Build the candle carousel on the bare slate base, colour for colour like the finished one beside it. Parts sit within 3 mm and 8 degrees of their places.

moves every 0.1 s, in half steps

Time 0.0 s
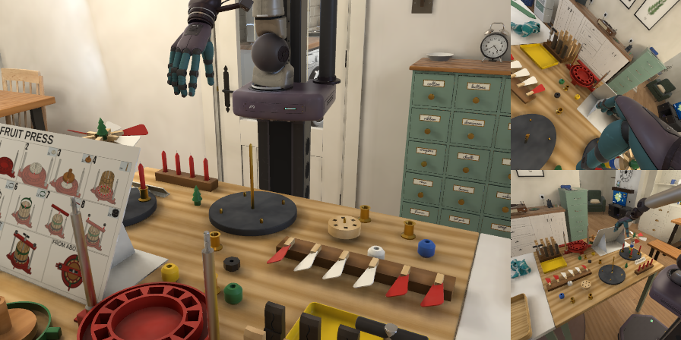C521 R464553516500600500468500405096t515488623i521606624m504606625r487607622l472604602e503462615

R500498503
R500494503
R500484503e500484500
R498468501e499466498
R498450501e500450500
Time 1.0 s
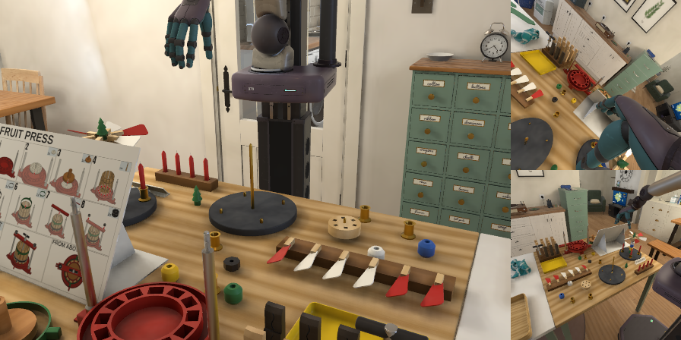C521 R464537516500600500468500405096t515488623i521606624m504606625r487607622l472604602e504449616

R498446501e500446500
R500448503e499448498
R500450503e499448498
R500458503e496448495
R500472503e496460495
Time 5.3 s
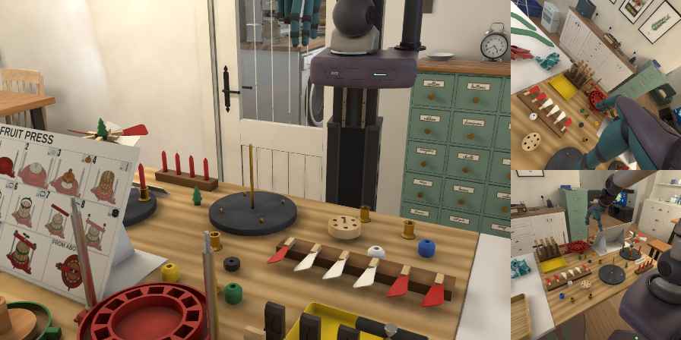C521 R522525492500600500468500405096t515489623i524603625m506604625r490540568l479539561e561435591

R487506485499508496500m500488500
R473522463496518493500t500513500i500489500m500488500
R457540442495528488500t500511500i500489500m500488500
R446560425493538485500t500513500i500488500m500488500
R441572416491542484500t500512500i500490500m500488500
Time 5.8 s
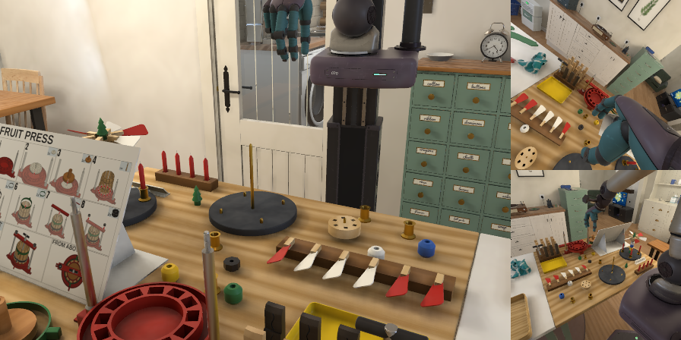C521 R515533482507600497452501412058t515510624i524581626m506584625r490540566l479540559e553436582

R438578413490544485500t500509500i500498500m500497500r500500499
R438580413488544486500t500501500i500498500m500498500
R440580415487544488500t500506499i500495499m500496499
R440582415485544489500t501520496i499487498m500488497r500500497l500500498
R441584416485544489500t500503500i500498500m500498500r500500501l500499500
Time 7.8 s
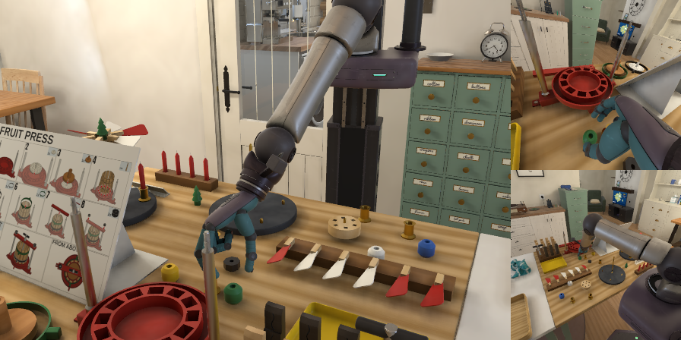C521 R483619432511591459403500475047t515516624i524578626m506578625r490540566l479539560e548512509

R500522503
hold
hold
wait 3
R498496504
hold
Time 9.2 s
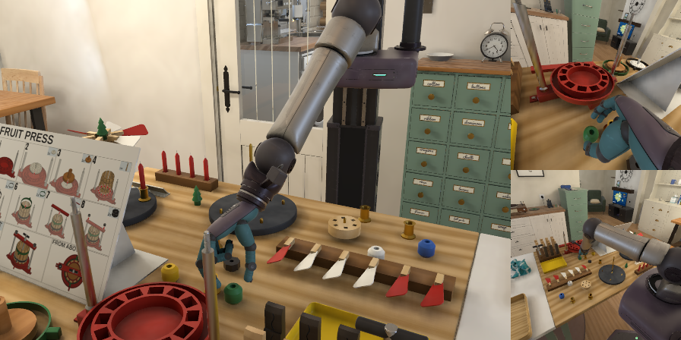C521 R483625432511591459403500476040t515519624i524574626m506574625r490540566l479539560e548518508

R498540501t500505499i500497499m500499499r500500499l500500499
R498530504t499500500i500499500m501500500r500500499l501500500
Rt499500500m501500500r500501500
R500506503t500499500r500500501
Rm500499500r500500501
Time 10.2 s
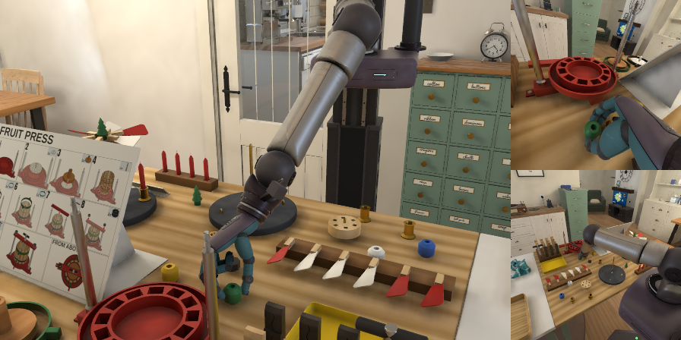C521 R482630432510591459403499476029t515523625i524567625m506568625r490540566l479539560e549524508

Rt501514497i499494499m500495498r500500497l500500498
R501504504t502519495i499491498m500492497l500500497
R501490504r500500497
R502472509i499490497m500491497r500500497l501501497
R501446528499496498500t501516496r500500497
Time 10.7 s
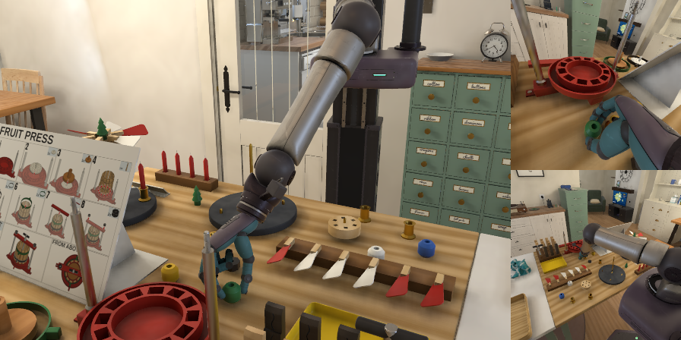C521 R482629433510591459403500476026t515526624i524567625m506568625r490540562l479539556e548522508

R502422554499492498500t501511497i499492498m500494498r500500497l501501498
R502414585499488498500r500500497l500500498
R505416601499486498500t501514496m499494498l500500498
R507424613500484500500t501516496i498492498m499493498r500501497l500500498e439372555
R509428617502482499500t501518496i498491498m499492498l500501498e440382565
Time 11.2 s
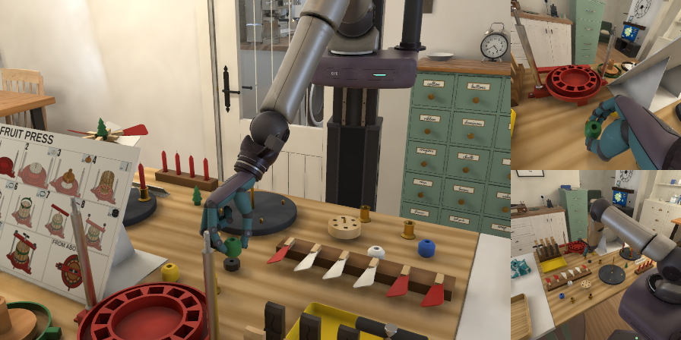C521 R483613449513590459405500469026t515526624i524566625m506567625r490540558l479540553e539495515

R508432620502482499500t502517496e441392572
R507436621502482499500r500501499e437400581
R507438624499482498500r499502499l500501499e440408586
R507438624499482498500e442416592
R507440624499482498500e447420598
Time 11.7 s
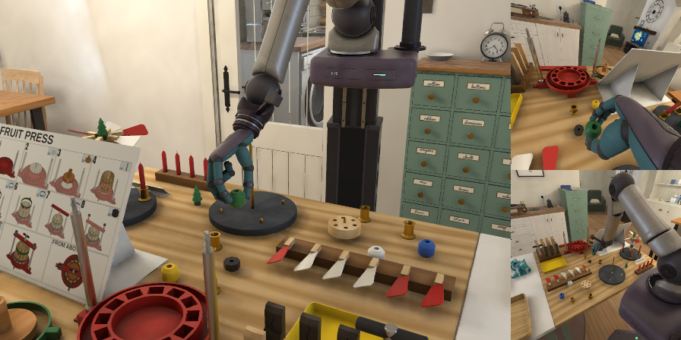C521 R484599474518590462410500457026t515526624i524567626m505567625r490542556l478541551e527474531

R507440624502482499500
R505442625502482499500
R505442625500482500500
R505444625500484500500
R507446624500484500500
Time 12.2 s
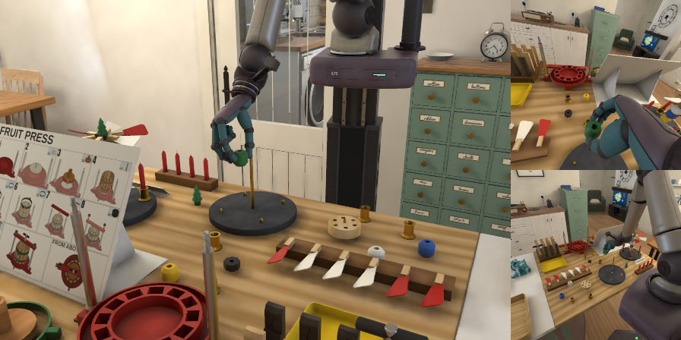C521 R486587500523591464416500446026t515526624i524567626m505567625r490542556l478542551e520459553

R506450620500484497500
R506458611500484497500
R505470588500486497500
R504484563500490500500
R503500534t500514497i499492498m501493498
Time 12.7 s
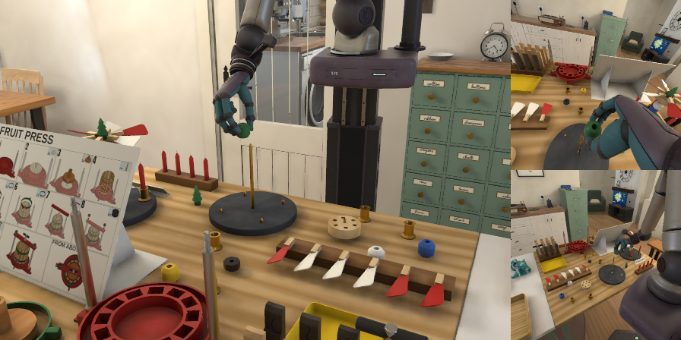C521 R487579521527590467422500437026t515526624i524567626m505567625r490542556l478542551e518451572

R500510516t500511497i499493498m501495498
hold
R500506503t501512497r500501500
hold
hold
hold
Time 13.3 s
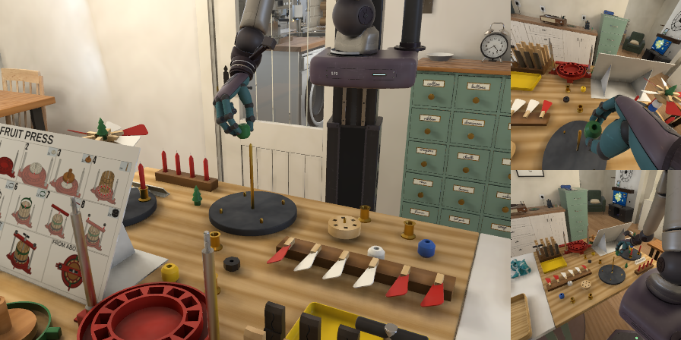C521 R487580523527591467423500437027t514525624i524566625m507567625r490543556l478542551e517452572

hold
hold
R503500500
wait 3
R511500491504500502500
R518504481508500503500
R525506471512500505500
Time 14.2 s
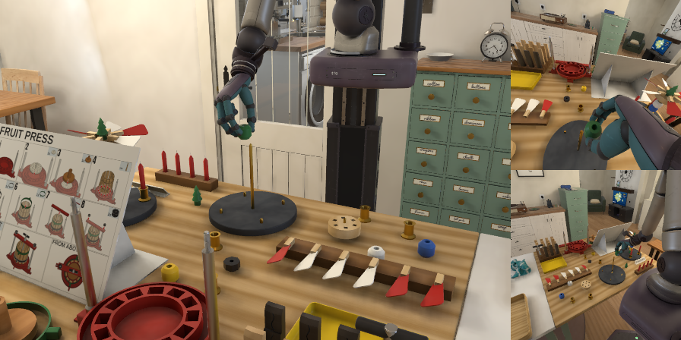C521 R488581522526591469423501437027t514525624i524566625m507567625r490543556l478542551e518451570

R525508471514500504500
R517510480511500504500
R511514491
R504516499
R501514502
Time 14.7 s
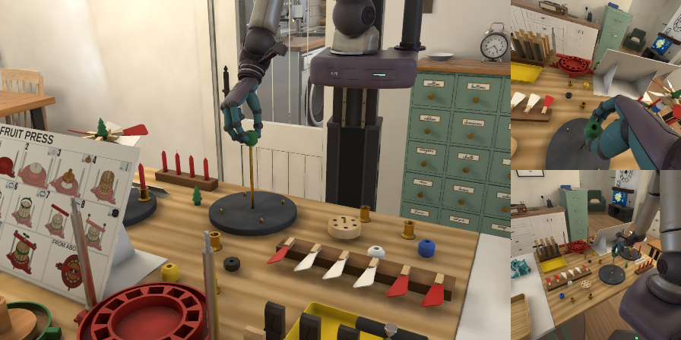C521 R491584518524594475423503437027t514525624i524566625m507567625r490543556l478542551e521452565

R500510503
hold
Rt502513497i499494499
hold
R501498502
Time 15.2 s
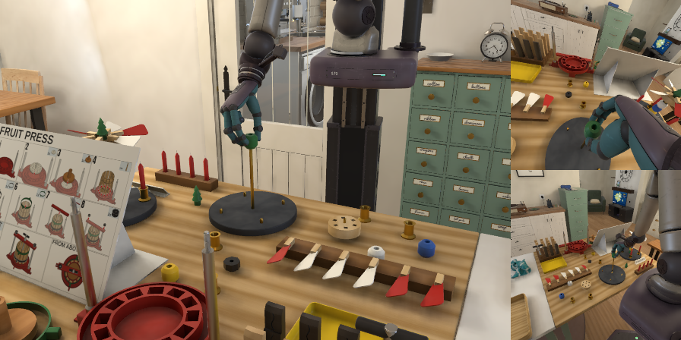C521 R491585518524594475423503437027t515525624i524567626m507567625r490543556l478542551e520453563

hold
R501506502
R501520502
R501542502
R501564502e466554445
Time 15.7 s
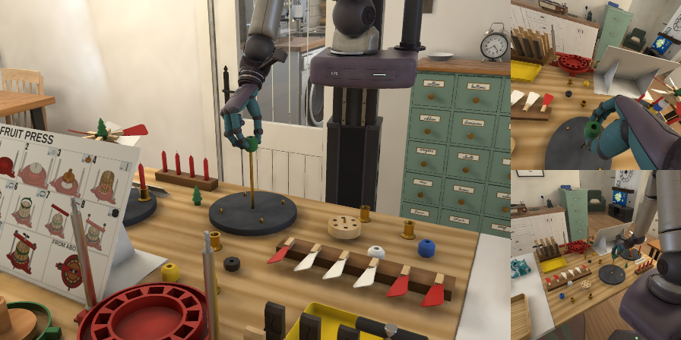C521 R491588518524594475423503437027t515525624i524566626m507567625r490543556l478542551e518455561

R501582502
R501592502t502514497m499494498
R501594502t502513497
R501594502
R501594502
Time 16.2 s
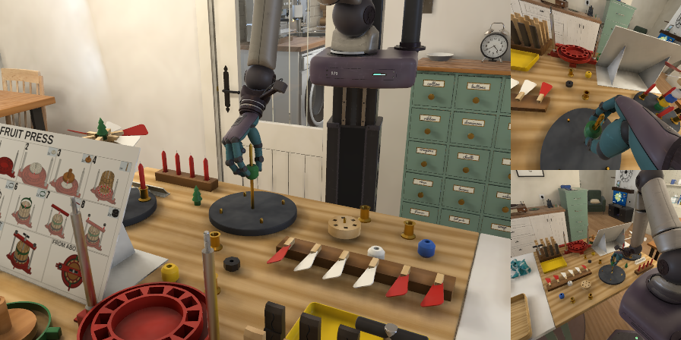C521 R491606518524594475423504437026t515525624i524566626m506567625r490543556l478542551e509471549

R501594502
R501584502
R501566502
R501548502
R501532502
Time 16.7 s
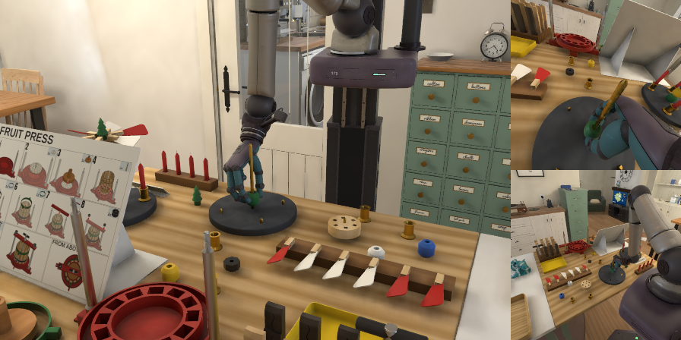C521 R491623518524594475423503437026t515525624i524566626m506567625r490543556l478542551e502488542

R501520502t500506499i499497499m500497499
R501510502t499500500i500499500m500499500
Rt500498500i500502500m500502500
Rt500496500i500505500m500505500
Rt500494500i500510500m500508500r500499502l500499501
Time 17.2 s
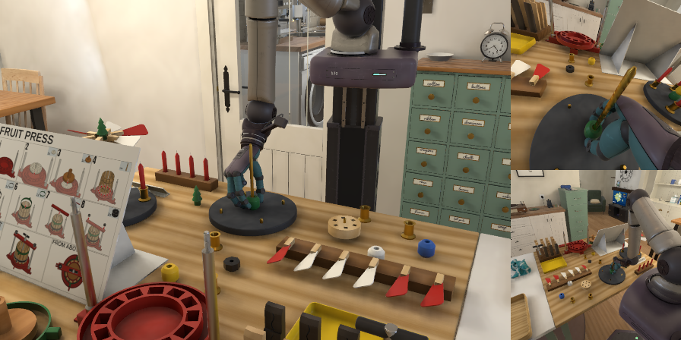C521 R491626518524594475423503437031t515522624i524568626m506569625r490543556l478542551e502491541

Ri500508500r500500504l501497503
Rt500498500i500504500r500499505l501498505
Rm501501501r500499503
Rm501500500r500497504l500500502
Rr500498503l500501503
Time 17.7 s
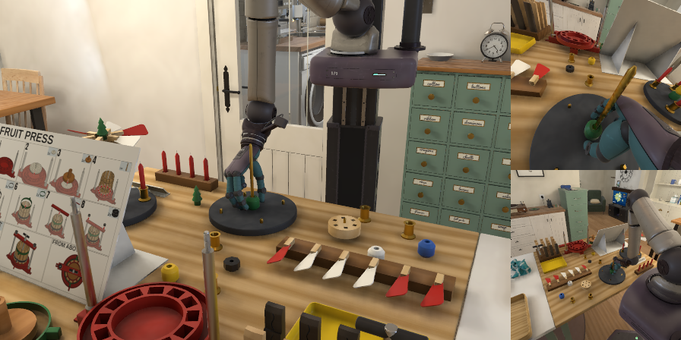C521 R491626518524594475423503437042t515518624i524575626m506575626r490541562l479539556e502491541

R501496502r500498503
R501484502r500500502l500500503
R501468502t500497500i500503500m500503500r500500502
R501444502
R500422500
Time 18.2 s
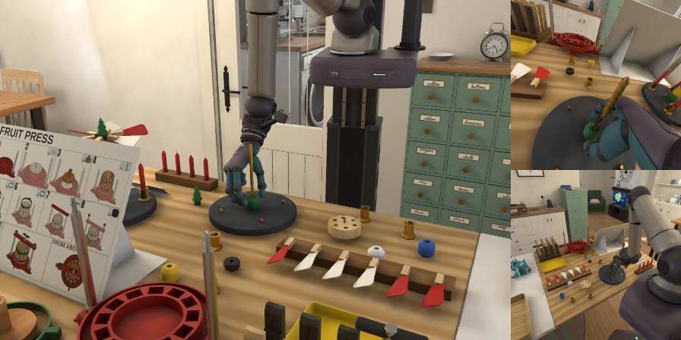C521 R491622518524594475423503437045t515517624i524577626m507577625r490540566l478539559e503486543

R500396500e543398537
R502378499e554382551
R502370490500502500500e567380559
R504378478499506498500e573392553
R508412448499516498500e573428517
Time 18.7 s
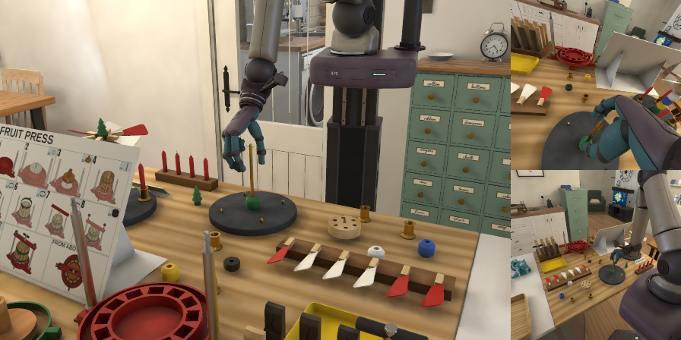C521 R491598516524594475422503438047t515516624i524578626m507578625r490540566l478539559e514463552

R510452417497524500500e572468470
R508494390497532500500e569508424
R502520377494538500500
R486536374494542500500
R471540377494544500500
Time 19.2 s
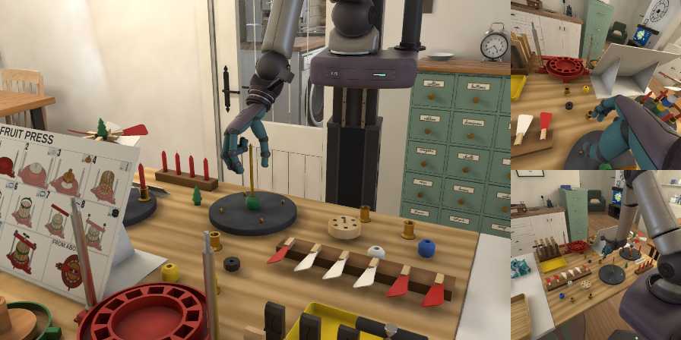C521 R491595494518593468410503457047t515516624i524578626m507578625r490540566l478539559e529464540

R452542386496546501500
R437542393496546501500
R422542401494546502500
R412542407494544502500
R402540418495542504500
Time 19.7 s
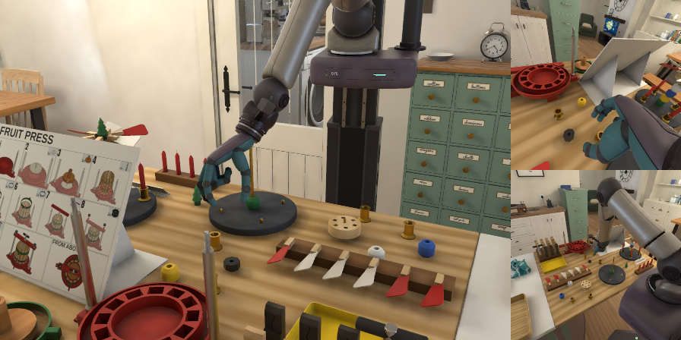C521 R478604471506592460401502489047t515516624i524578626m507578625r490540566l478539559e541482520

R403536428497540503500
R418528444497532503500
R436522460497524503500
R455524475
R467532483
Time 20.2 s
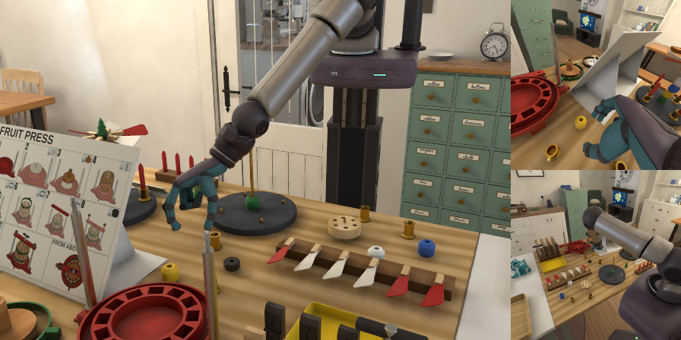C521 R462610458497591458401501510047t515516624i524578626m507578625r490540566l478539559e550505510

R463538476
R454540468
R452534462
R458530467
R473522478
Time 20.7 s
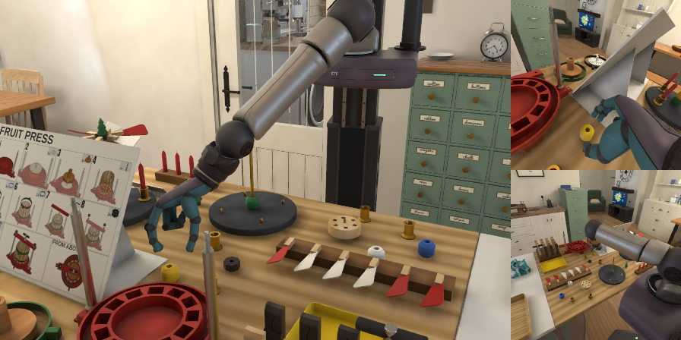C521 R453618452496591458401501511047t515516624i524578626m507578625r490540566l478539559e545520509

R487518491
R494510500
R498504501
hold
hold
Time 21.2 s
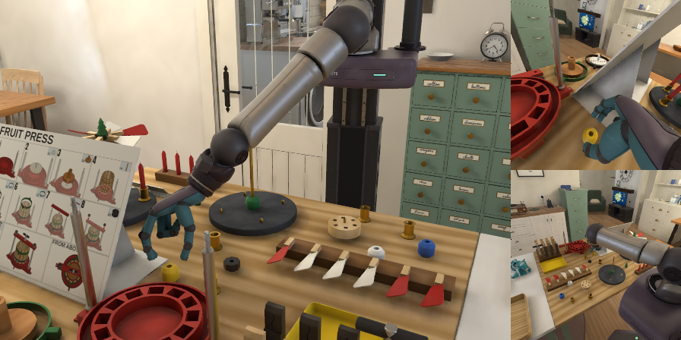C521 R451621450496591458401500511047t515516624i524578626m507578625r490540566l478539559e543524509

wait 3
R500498503500502500500
hold
R500498503
hold
hold
R500510503
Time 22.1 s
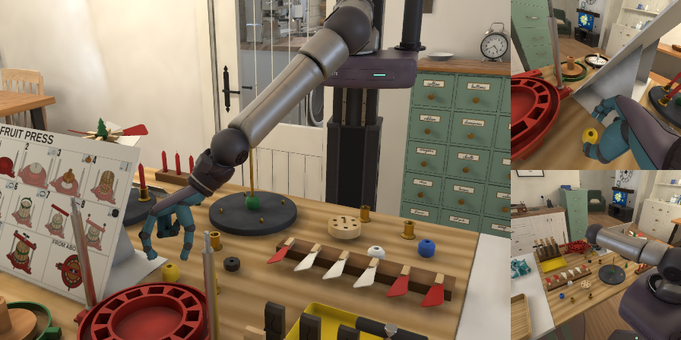C521 R451621450495591458401500512047t515516624i524578626m507578625r490540566l478539559e544525509

R498524501t500506500i500494500m500495500
R498542501498500501500
R498548501t500505500
R500542503t500504500l501500500
R501528502t500501500m500499500
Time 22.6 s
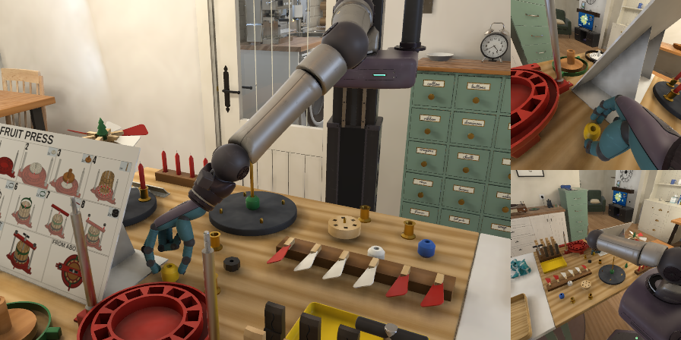C521 R451629450495591458401500512036t515522624i524572626m507573625r490540566l479539559e543532510

R500514503
Rt500499500
hold
Rt500505500i500494500m500495500
Rm500490500
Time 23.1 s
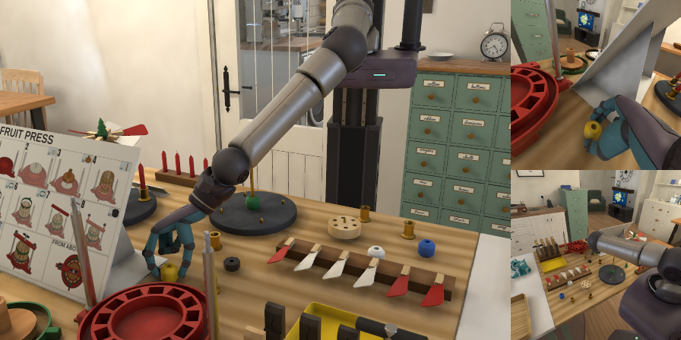C521 R451630450495590458401500512031t515524625i524569626m507570625r490540566l479539559e543534510

Ri500493500m500495500
Rt500501500i500498500m499500500
Rt500509498i499496499m500499499r500501499
Rt501516496i499494498m500495498r500500497l500500497
R501496502t501519495i499491497m500492497
R503484503t501515496i499492497m500493497r500500497
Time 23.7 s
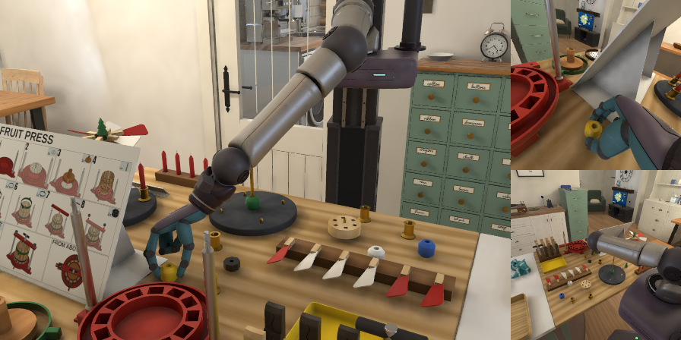C521 R451630450495591458401500512026t515526624i524567626m507568625r490540563l479539557e543534510

R504464507500498500500i499491498m499492498r500500497l501501498
R508436528500492500500t502515496l501501498
R520416551500484500500i499492498r500500497l501501498
R533410578500476500500r500500497l500500498
R546414593502472499500
